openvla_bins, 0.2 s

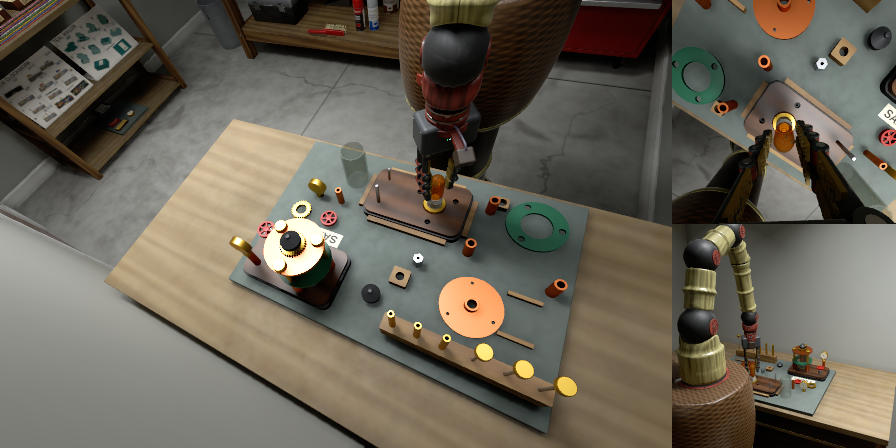R 202 -82 642, 19 49 85, -96 27 6, 36. Base. Camera 668, -19 -49 -85

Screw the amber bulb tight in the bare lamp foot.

128 128 128 113 89 61 84 128 128 128
